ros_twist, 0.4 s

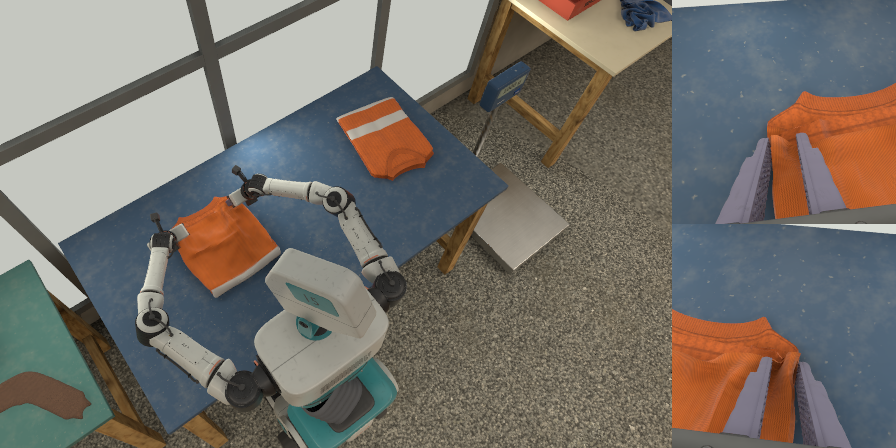R 738 -93 23, 51 22 -83, 13 -98 -17, 27. L 730 150 24, 52 -23 -82, -11 -97 20, 28. Base. Camera -295 249 1684, 38 -31 -87, -60 -80 3

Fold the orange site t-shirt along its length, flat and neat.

right_twist: {linear: {x: 0.000, y: 0.007, z: -0.001}, angular: {x: 0.11, y: 0.00, z: 0.08}}
right_gripper: {position: 0.021}
left_twist: {linear: {x: 0.001, y: -0.010, z: 0.000}, angular: {x: -0.13, y: -0.01, z: -0.08}}
left_gripper: {position: 0.021}
cmd_vel: {linear: {x: 0.000, y: 0.000}, angular: {z: 0.000}}
